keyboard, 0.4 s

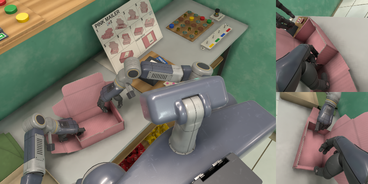R -121 986 715, 7 100 0, -98 7 -20, 45, tips 15 17 124, 24 76 125, 6 76 125, -10 41 67, -22 39 59. L -302 1089 621, -5 99 11, -91 0 -42, 26, tips 16 -18 107, 16 -75 108, 6 -44 74, -10 -40 66, -22 -39 60. Base. Camera 1117, 0 78 63, 100 1 0

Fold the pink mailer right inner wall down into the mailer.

R> r5 s9 i1 e9 l2 x1
